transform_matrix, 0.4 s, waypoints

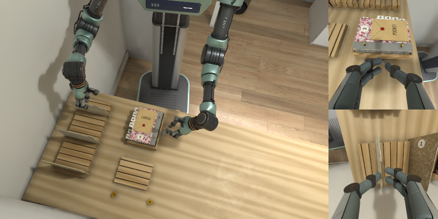R 463 -368 166, 11 -2 -99, 98 -16 11, 7, tips 0 -12 145, 12 13 147, -12 12 147. L 527 41 87, -10 -61 -79, -99 17 0, 6, tips 0 12 145, 12 -11 147, -12 -11 146. Base. Camera 972 -15 1245, -43 1 -90, -7 100 5
right matrix: 0.165 0.981 0.105 0.463 0.986 -0.164 -0.020 -0.368 -0.002 0.107 -0.994 0.166; gripper: 0.007; thumb: 0.000 -0.012 0.145; index: 0.012 0.013 0.147; middle: -0.012 0.012 0.147
left matrix: -0.133 -0.986 -0.104 0.527 -0.775 0.168 -0.609 0.041 0.618 0.000 -0.786 0.087; gripper: 0.006; thumb: 0.000 0.012 0.145; index: 0.012 -0.011 0.147; middle: -0.012 -0.011 0.146
base: 0.000 0.000 0.000

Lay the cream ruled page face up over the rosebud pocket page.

right matrix: 0.156 0.982 0.105 0.459 0.988 -0.155 -0.018 -0.368 -0.002 0.106 -0.994 0.134; gripper: 0.001; thumb: 0.000 -0.009 0.145; index: 0.012 0.010 0.147; middle: -0.012 0.008 0.147
left matrix: -0.133 -0.986 -0.104 0.527 -0.775 0.168 -0.609 0.041 0.618 -0.001 -0.786 0.087
